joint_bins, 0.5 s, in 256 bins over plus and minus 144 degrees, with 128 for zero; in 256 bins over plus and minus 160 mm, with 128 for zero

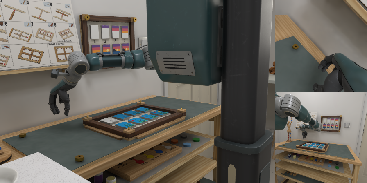R joints 70 14 -83 86 38 -73 63, 600 102 92, 0 -1 -100, 98 22 0, 40, tips 15 19 125, 23 74 125, 7 74 126, -10 40 66, -22 39 59. Torso joints 701. Base. Camera -322 611 357, 68 -71 -19, -73 -69 -4

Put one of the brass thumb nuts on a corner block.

130 111 125 101 137 143 110 106 128 128 128 128 128 128 128 128 128 128 128 128 128 128 128 129 128 128 128
